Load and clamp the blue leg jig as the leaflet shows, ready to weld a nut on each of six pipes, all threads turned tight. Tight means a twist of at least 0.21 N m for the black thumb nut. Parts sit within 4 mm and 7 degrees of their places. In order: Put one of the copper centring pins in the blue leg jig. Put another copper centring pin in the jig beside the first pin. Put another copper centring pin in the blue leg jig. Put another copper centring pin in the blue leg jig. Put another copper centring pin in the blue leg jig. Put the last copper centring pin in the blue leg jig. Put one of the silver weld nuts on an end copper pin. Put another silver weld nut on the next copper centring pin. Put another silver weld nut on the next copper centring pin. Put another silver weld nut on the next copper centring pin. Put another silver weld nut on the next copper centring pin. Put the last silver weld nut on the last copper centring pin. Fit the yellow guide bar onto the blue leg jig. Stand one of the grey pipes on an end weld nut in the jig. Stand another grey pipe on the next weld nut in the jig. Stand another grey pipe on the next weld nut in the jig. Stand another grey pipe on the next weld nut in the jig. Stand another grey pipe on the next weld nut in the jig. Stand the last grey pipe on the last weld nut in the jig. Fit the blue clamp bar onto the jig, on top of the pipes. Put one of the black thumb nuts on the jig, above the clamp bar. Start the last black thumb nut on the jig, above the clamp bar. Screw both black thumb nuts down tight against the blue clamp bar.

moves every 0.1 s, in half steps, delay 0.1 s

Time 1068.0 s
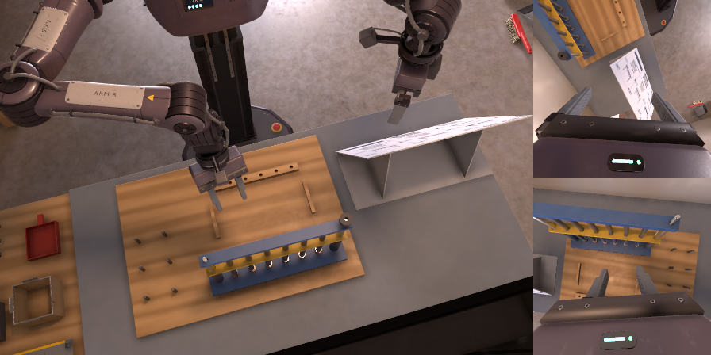C566 R468741338518592464411500454050e384663361 L555689374500600500526500597110e563612449

R454568565516494509500
R454568565516494509500
R454568565516494509500
R452568567516494509500e483526509
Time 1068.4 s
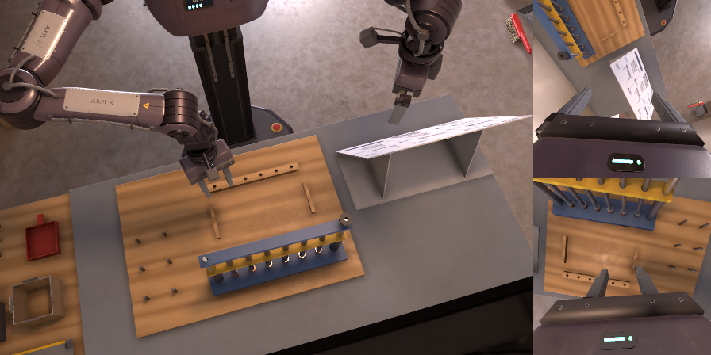C566 R457758354513597478413500450050e377672364 L555689374500600500526500597110e563612449

R452566567516494509500e485524509
R454566565514494509500e487528509
R454568565514494509500e489530509
R454568565516494509500
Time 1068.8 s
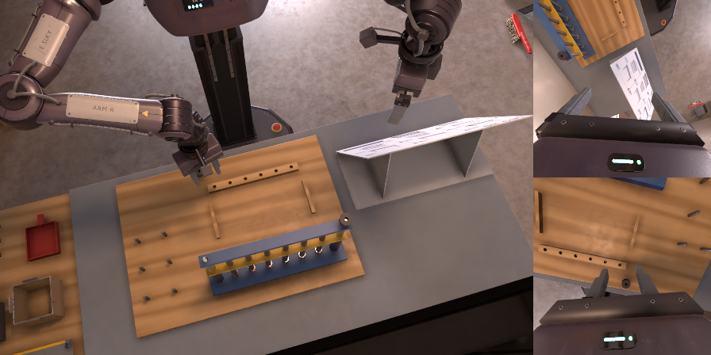C566 R446774369507599489416500446050e374678366 L555690374500600500526500597110e563612449

R454568563516494509500
R461566556512496509500
R469560544508496506500
R483546525506498502500
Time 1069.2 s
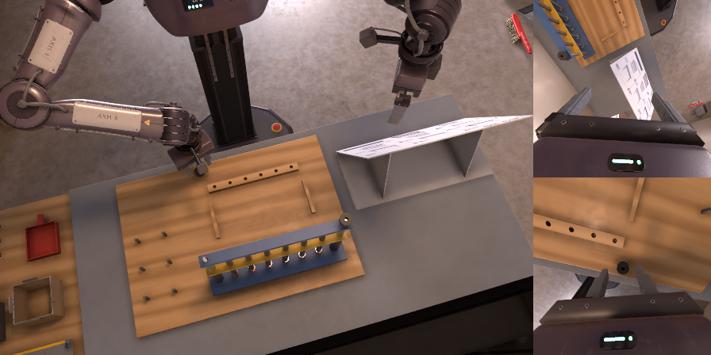C566 R438788381500600499418500443050e373685368 L555689374500600500526500597110e563612449

R496532508
R500516502500500500500
hold
hold
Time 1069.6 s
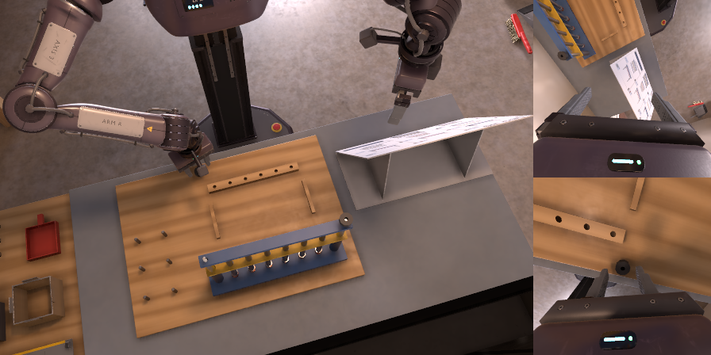C566 R437793382500600500418500443050e373687369 L555690374500600500526500597110e563612449

hold
hold
hold
R500500500
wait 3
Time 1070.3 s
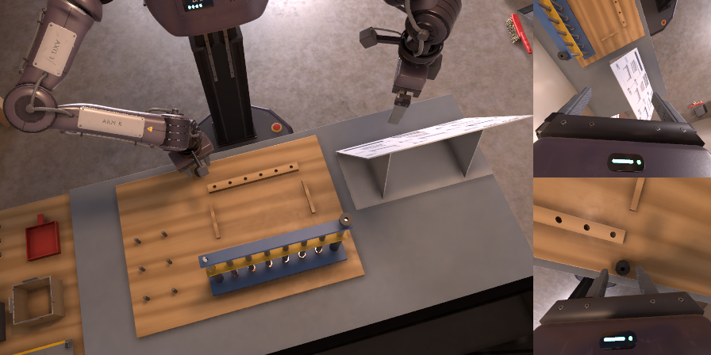C566 R438793381500600500418500443050e373687369 L555689374500600500526500597110e563612449

R500510500500500500490
R500522500
R498528502
R498528502
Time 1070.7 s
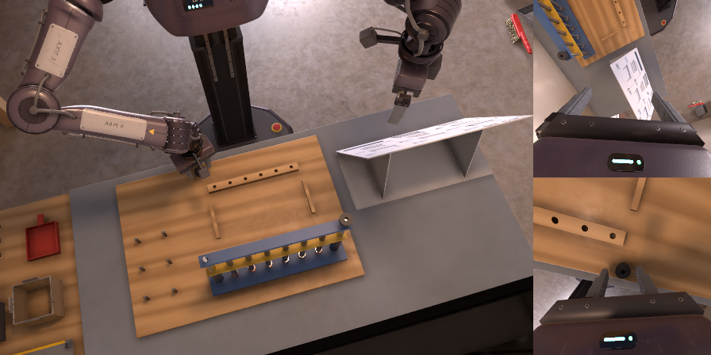C566 R438797381500600500418500443043e374689369 L555689374500600500526500597110e563612449

R500520502
R500510502
hold
hold
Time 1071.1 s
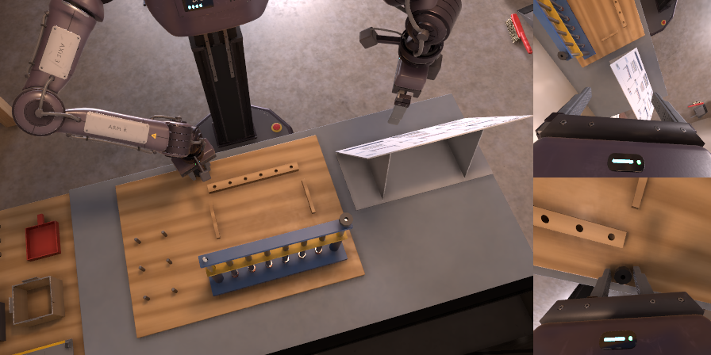C566 R438800381500600500418500443040e375691369 L555689374500600500526500597110e563612449

R498500502500500500460
hold
hold
R500498500
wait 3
